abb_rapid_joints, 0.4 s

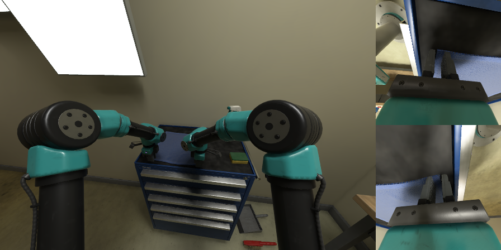R joints -26 37 107 -24 48 -39, 576 -51 16, 0 0 -100, -99 11 0, 17. L joints -9 32 104 -26 50 -72, 614 233 16, -1 0 -100, 99 -16 -1, 17. Camera 60 2 567, 87 2 -50, 2 -100 0
T_ROB_R: MoveAbsJ [-26.2,37.1,106.8,-24.4,48.3,-39.1], vmax, fine, tool0;
T_ROB_R: g_MoveTo 17.3;
T_ROB_L: MoveAbsJ [-9.1,32.4,104.1,-26.0,50.2,-72.2], vmax, fine, tool0;
T_ROB_L: g_MoveTo 17.0;

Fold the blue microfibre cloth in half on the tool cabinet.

T_ROB_R: MoveAbsJ [-25.9,37.8,105.9,-25.0,48.6,-39.0], vmax, fine, tool0;
T_ROB_R: g_MoveTo 4.7;
T_ROB_L: MoveAbsJ [-9.0,33.3,102.8,-25.8,50.5,-72.3], vmax, fine, tool0;
T_ROB_L: g_MoveTo 4.6;
